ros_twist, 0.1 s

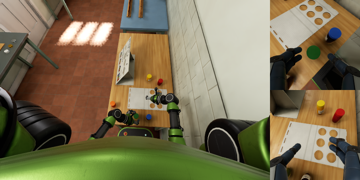R 442 -128 166, 53 14 -84, 26 -97 0, 76, tips 0 -47 146, 12 46 147, -12 46 147. L 267 12 109, 37 -40 -84, -74 -68 0, 69, tips 0 43 145, 12 -43 147, -12 -43 147. Base. Camera 90 4 1048, 41 2 -91, 6 -100 0

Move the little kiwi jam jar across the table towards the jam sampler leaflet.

right_twist: {linear: {x: 0.000, y: 0.000, z: 0.000}, angular: {x: 0.00, y: 0.00, z: 0.00}}
right_gripper: {position: 0.076}
right_thumb: {thumb_x: 0.000, thumb_y: 0.000, thumb_z: 0.000}
right_index: {index_x: 0.000, index_y: 0.000, index_z: 0.000}
right_middle: {middle_x: 0.000, middle_y: 0.000, middle_z: 0.000}
left_twist: {linear: {x: 0.022, y: -0.017, z: -0.096}, angular: {x: 0.00, y: 0.00, z: 0.00}}
left_gripper: {position: 0.051}
left_thumb: {thumb_x: 0.000, thumb_y: 0.000, thumb_z: 0.000}
left_index: {index_x: 0.000, index_y: 0.000, index_z: 0.000}
left_middle: {middle_x: 0.000, middle_y: 0.000, middle_z: 0.000}
cmd_vel: {linear: {x: 0.000, y: 0.000}, angular: {z: 0.00}}
